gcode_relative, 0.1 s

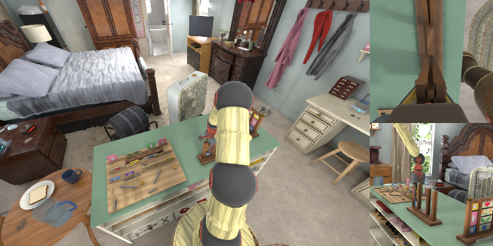R 401 -378 104, 0 0 -100, -97 26 0, 8. Base. Camera 40 135 950, 56 -45 -69, -63 -78 0

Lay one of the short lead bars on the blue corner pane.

G91 G1 X0.0 Y-0.1 Z-0.8 A0.0 B0.0 C0.0 S0.0
